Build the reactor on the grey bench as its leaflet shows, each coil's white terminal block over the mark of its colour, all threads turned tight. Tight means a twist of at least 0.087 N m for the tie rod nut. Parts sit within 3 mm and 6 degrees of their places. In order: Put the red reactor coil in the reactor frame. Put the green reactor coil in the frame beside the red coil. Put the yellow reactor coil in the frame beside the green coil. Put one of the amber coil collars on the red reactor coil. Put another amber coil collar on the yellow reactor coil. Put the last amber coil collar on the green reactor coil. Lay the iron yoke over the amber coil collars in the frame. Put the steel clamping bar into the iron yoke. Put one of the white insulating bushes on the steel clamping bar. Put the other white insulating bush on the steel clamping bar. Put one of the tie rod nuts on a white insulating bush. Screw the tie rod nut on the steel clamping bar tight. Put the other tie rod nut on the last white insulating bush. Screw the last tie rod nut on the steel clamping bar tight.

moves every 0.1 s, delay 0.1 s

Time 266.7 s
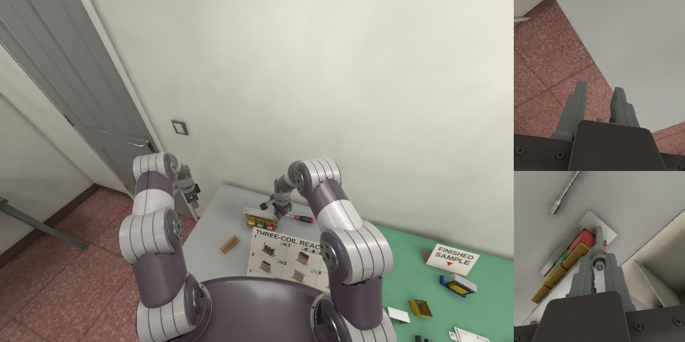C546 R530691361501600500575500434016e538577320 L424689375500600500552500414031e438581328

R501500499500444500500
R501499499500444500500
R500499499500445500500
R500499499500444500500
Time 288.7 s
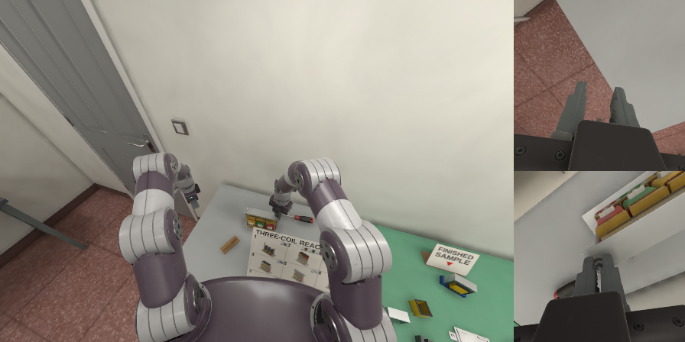C546 R530691361500600500420500560010e538578321 L424689375500600500552500414031e438581329

hold
hold
R500499499500523500500
R500499499500546500500
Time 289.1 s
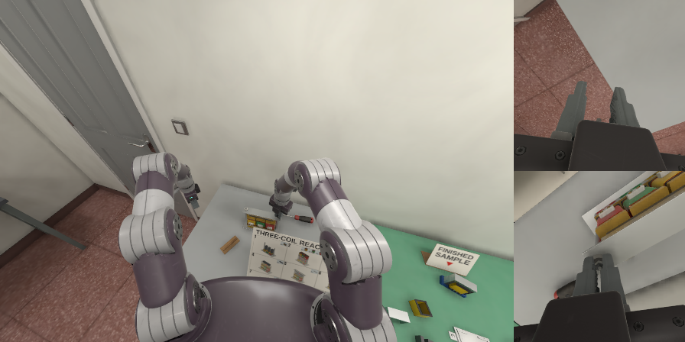C546 R530691361500600500422500562009e538578321 L424689375500600500552500414031e438581329

R500499499500556500500
R500499499500556500500
R500499499500557500500
R500499499500556500500
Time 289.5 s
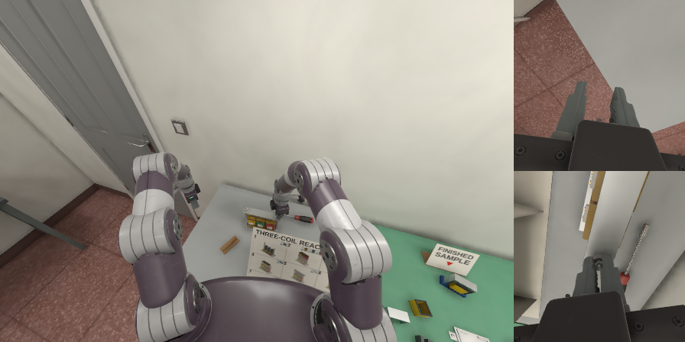C546 R530691361500600500490500600009e538578321 L424688375500600500552500414031e438581328

R500499499501556500500
R500499499501557500500
R500499499500556501500
R500499499500556501500
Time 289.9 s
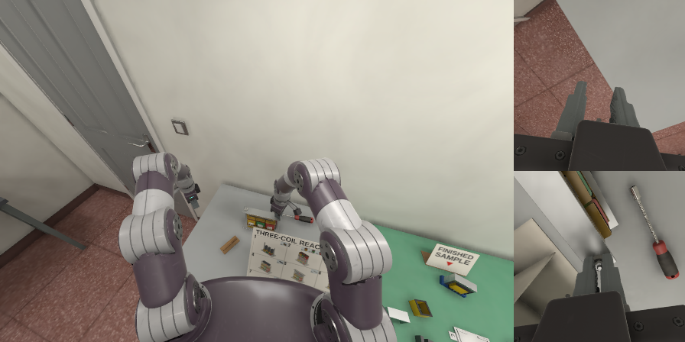C546 R530691361501600500573499568009e538578320 L424688375500600500552500414031e438581329

R501499500500557501500
R501499500500557500500
R501499500500556500500
R501499500501556500500
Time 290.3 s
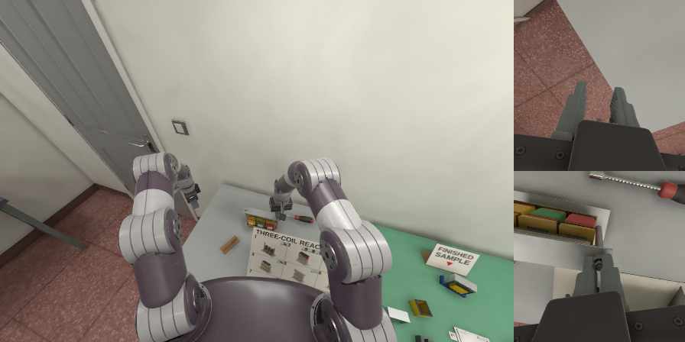C546 R530691361501600500600499503009e538578321 L424689375500600500552500414031e438581329

R501499500501556500500
R501499500501557500500
R501499500501557500500
R501499500501557500500
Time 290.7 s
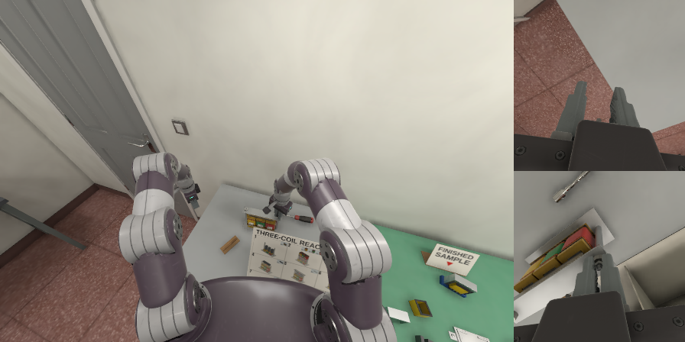C546 R530691361501600500571499429009e538578321 L424689375500600500552500414031e438581329

R501499499501557500500
R501499499500556501500
R501499499500557500500
R501499499500553500500
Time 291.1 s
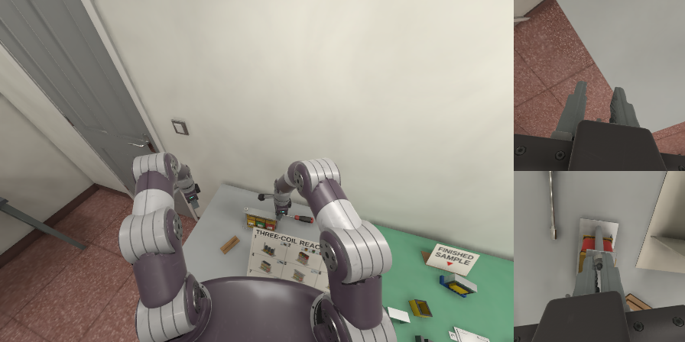C546 R530692361500600500497500400009e538578320 L424689375500600500552500414031e438581328

R501499499501535500500
R501499499501514500500
hold
hold
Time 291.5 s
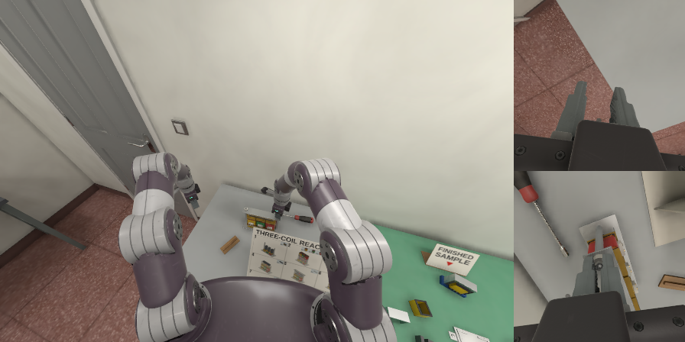C546 R530692361500600500458500409010e538578320 L424689375500600500552500414031e438581329

R501499499500522500500
R501499499500539500500
R501499499500532500500
R501499499500513500500
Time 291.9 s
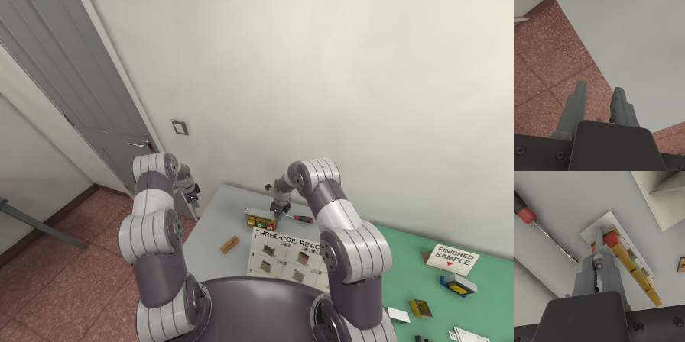C546 R530692361500600500428500430011e538578320 L424689374500600500552500414031e438581328

hold
hold
R501499499500500500513
hold
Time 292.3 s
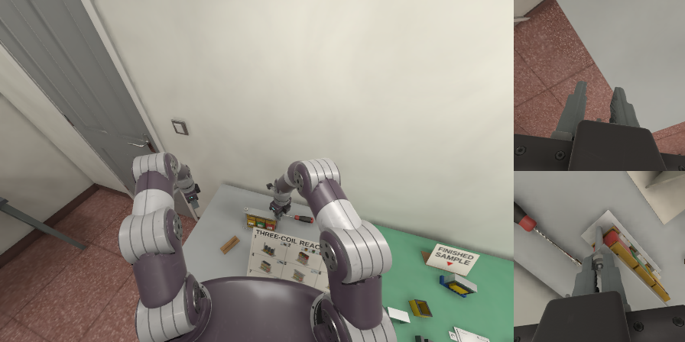C546 R530691361500600500427500432022e538578321 L424689375500600500552500414031e438581328

hold
hold
R501498499
R501490498
R503480496501500500540
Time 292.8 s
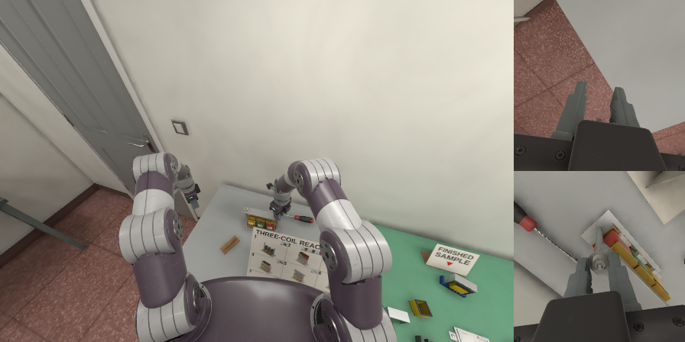C546 R530691361500600499427500432024e538578320 L424689374500600500552500414031e438581328

R509468489501500500540
R517461481500500500540
R521457476499500500534
R522458475
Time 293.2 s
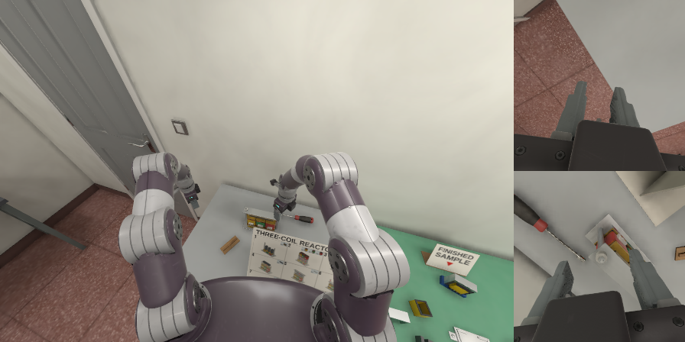C546 R536675355500600501427501432094e543564311 L424689374500600500552500414031e438581328

R519465478
R516472482499500500500
R510484489
hold
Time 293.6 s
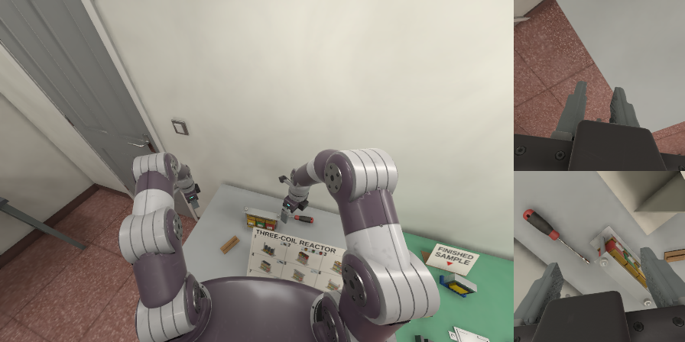C545 R541664348500600501427500432094e546556302 L424688375500600500552500414031e438581329

R501499499
hold
hold
hold
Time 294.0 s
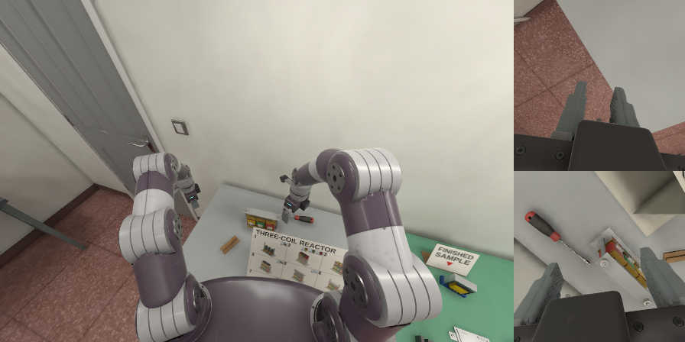C546 R542664348500600500427500432094e547555301 L424689375500600500552500414031e438581328

hold
hold
hold
hold
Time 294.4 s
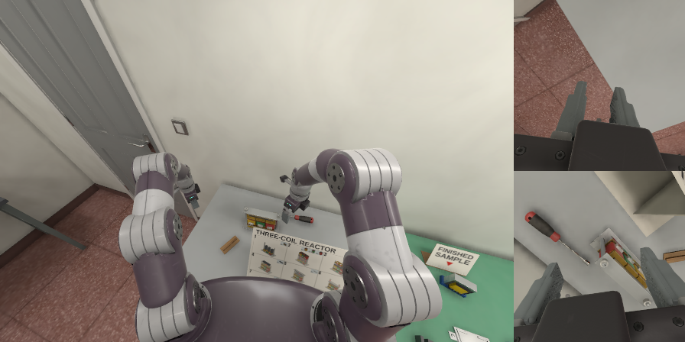C546 R542664348500600500427500432094e547555301 L424689375500600500552500414031e438581329

hold
hold
hold
hold
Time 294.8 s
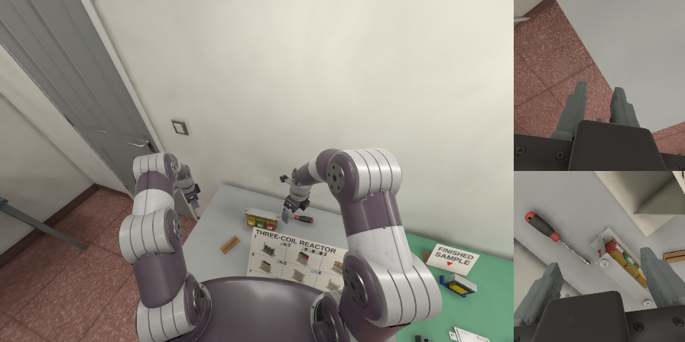C546 R542664348500600500427500432094e547555301 L424689375500600500552500414031e438581329

done
